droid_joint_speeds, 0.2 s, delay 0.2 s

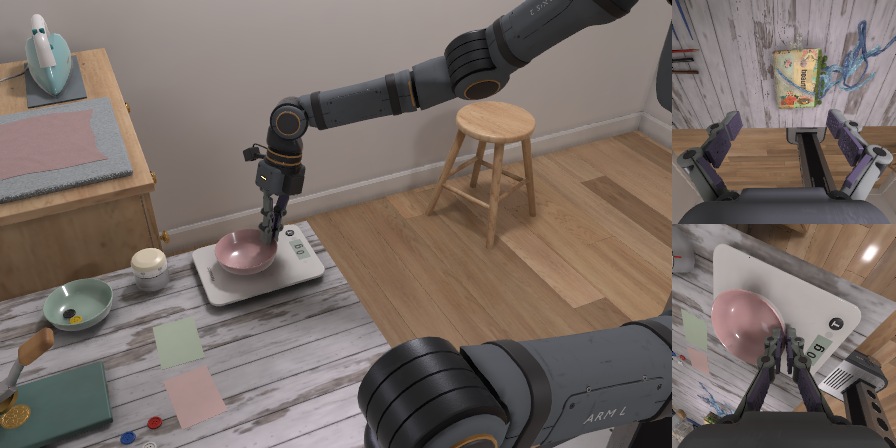R joints 21 36 47 48 -64 41, 525 -514 59, 28 10 -95, -90 -33 -30, 4. L joints 51 0 55 0 -106 0, 641 216 259, 0 0 -100, 0 -100 0, 106. Torso joints 830. Camera 772 394 782, -31 -74 -60, -92 40 -1

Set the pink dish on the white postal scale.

[0.05, -0.03, -0.11, -0.02, 0.05, -0.06, 1.00, 0.00, 0.00, 0.00, 0.00, 0.00, 0.00, 0.00, 0.000]
